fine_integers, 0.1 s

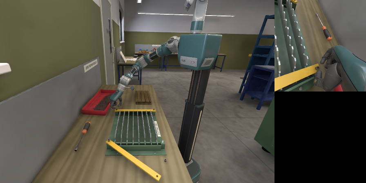R 537 -233 60, 0 -1 -100, 97 26 0, 10, tips 17 29 106, 17 65 108, 6 44 74, -10 40 66, -21 39 60. Base. Camera 841 584 553, -47 -79 -38, -86 51 2
53653,-23295,5992,19045,24872,-166,996,1725,2915,10628,1747,6456,10809,637,4365,7404,-978,4027,6610,-2113,3892,5970,0,0,0

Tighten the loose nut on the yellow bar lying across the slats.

53768,-23255,5026,19646,24310,-189,968,1719,2835,10581,1739,6427,10805,632,4306,7387,-982,4036,6622,-2090,3888,5965,18,-6,-1
